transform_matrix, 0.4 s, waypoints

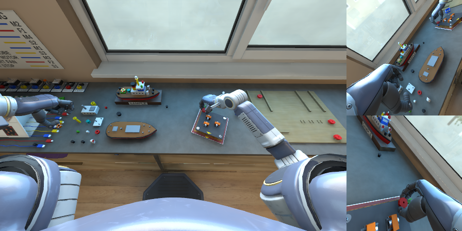R 515 -186 46, 0 1 -100, 90 44 0, 21, tips 14 29 124, 24 65 125, 6 66 125, -10 43 56, -22 41 51. L 344 420 232, 0 -1 -100, -88 48 0, 21, tips 17 -22 107, 17 -72 108, 6 -43 74, -10 -40 66, -21 -39 60. Base. Head 0 57. Camera 101 1 632, 54 0 -84, 0 -100 0
right matrix: -0.444 0.896 0.000 0.515 0.896 0.444 0.006 -0.186 0.006 0.003 -1.000 0.046; gripper: 0.021; thumb: 0.014 0.029 0.124; index: 0.024 0.065 0.125; middle: 0.006 0.066 0.125; ring: -0.010 0.043 0.056; little: -0.022 0.041 0.051
left matrix: -0.483 -0.876 0.000 0.344 -0.876 0.483 -0.006 0.420 0.006 -0.003 -1.000 0.232; gripper: 0.021; thumb: 0.017 -0.022 0.107; index: 0.017 -0.072 0.108; middle: 0.006 -0.043 0.074; ring: -0.010 -0.040 0.066; little: -0.021 -0.039 0.060
base: 0.000 0.000 0.000
head: 0.000 1.000

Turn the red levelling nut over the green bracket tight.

right matrix: -0.194 0.981 0.000 0.515 0.981 0.194 0.003 -0.187 0.003 0.000 -1.000 0.046; gripper: 0.007; thumb: 0.020 0.054 0.115; index: 0.022 0.055 0.122; middle: 0.006 0.054 0.120; ring: -0.010 0.044 0.055; little: -0.021 0.041 0.051
left matrix: -0.483 -0.876 -0.001 0.344 -0.876 0.483 -0.005 0.421 0.005 -0.002 -1.000 0.232; middle: 0.006 -0.043 0.075; ring: -0.010 -0.041 0.067; little: -0.021 -0.038 0.059
